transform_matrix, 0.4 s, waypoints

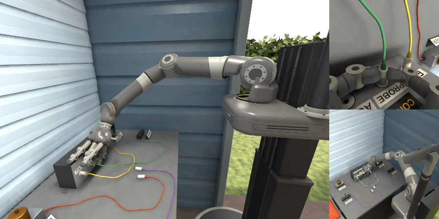R 754 139 48, 9 62 -78, -7 79 61, 6, tips 0 -17 157, 30 126 156, 0 12 159, -30 123 158. Base. Camera 310 646 509, 17 -93 -31, -98 -18 -2
matrix: -0.994 -0.065 0.092 0.754 0.005 0.787 0.617 0.139 -0.112 0.614 -0.782 0.048; gripper: 0.006; thumb: 0.000 -0.017 0.157; index: 0.030 0.126 0.156; middle: 0.000 0.012 0.159; ring: -0.030 0.123 0.158
base: 0.000 0.000 0.000

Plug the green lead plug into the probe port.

matrix: -0.994 -0.066 0.084 0.754 0.000 0.787 0.617 0.139 -0.107 0.613 -0.783 0.049; thumb: 0.000 -0.019 0.157; index: 0.030 0.125 0.156; middle: 0.000 0.013 0.160; ring: -0.030 0.124 0.158
base: 0.001 0.000 -0.001
